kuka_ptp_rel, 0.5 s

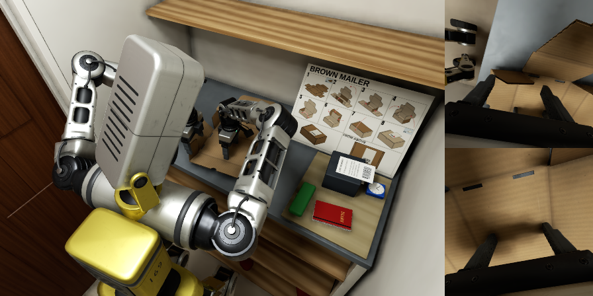R joints 106 2 -128 71 -59 62 146, 497 -12 15, 0 0 -100, -100 0 0, 84. L joints 124 24 -131 108 -70 56 159, 427 106 75, 10 -1 -100, 100 0 10, 83. Torso joints 378. Base. Camera -193 -334 838, 60 32 -73, 41 -91 -5

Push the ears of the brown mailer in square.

R: GRIP(83.8)
L: PTP_REL {A1 -5.27, A2 -3.57, A3 3.12, A4 -17.05, A5 4.61, A6 5.47, A7 -11.48}
L: GRIP(82.3)
